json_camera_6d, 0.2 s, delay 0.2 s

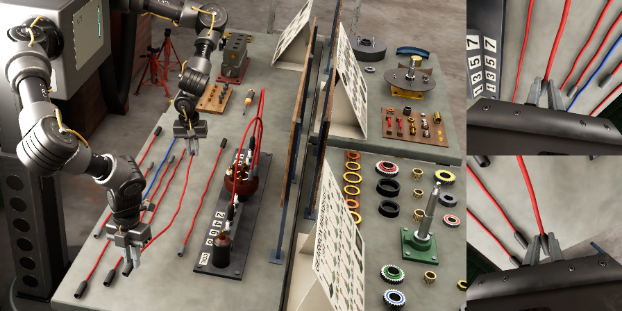R -272 286 1623, 2 89 46, 92 16 -36, 17. L -140 -12 2093, 5 80 59, -99 -1 10, 15. Base. Camera 1219, 7 -84 -55
{"right": {"position": [-0.272, 0.286, 1.623], "rotation": [0.389, -0.429, 0.815, 0.921, 0.158, -0.356], "gripper": 0.017}, "left": {"position": [-0.140, -0.012, 2.093], "rotation": [-0.089, 0.594, -0.800, -0.995, -0.011, 0.103], "gripper": 0.015}, "base": [0.000, 0.000, 0.000]}

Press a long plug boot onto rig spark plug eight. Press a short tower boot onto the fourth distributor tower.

{"right": {"position": [-0.237, 0.240, 1.621], "rotation": [0.577, -0.661, 0.479, 0.744, 0.185, -0.642], "gripper": 0.000}, "left": {"position": [-0.118, -0.051, 2.070], "rotation": [0.131, 0.251, -0.959, -0.971, 0.230, -0.073], "gripper": 0.000}, "base": [0.000, 0.000, 0.000]}
